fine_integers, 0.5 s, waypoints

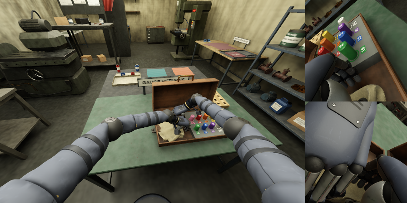R 630 -190 46, 0 0 -100, -5 100 0, 30, tips 15 24 124, 21 69 126, 4 69 125, -13 70 122, -27 72 109. L 532 -214 48, 3 -13 -99, -23 96 -14, 30, tips 15 -24 124, 21 -69 125, 4 -70 126, -12 -70 121, -27 -72 109. Base. Head 0 42. Camera 135 0 682, 74 0 -67, 0 -100 0
62960,-19007,4588,806,-31388,35,3007,1515,2422,12434,2082,6936,12551,361,6922,12541,-1274,6953,12194,-2735,7202,10922,53245,-21360,4796,-3580,31001,-2131,3012,1516,-2422,12426,2129,-6912,12544,362,-6957,12559,-1232,-7013,12124,-2734,-7165,10879,0,0,0,26,7327

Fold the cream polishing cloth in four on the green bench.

62996,-19125,14134,795,-31398,31,3316,1515,2221,12434,2082,7136,12551,361,7222,12541,-1274,7253,12194,-2736,7402,10922,52848,-18684,15905,-3574,30985,-2120,3053,1516,-2428,12427,2125,-6942,12549,359,-6964,12556,-1230,-7020,12121,-2726,-7173,10876,2,0,1,52,7329
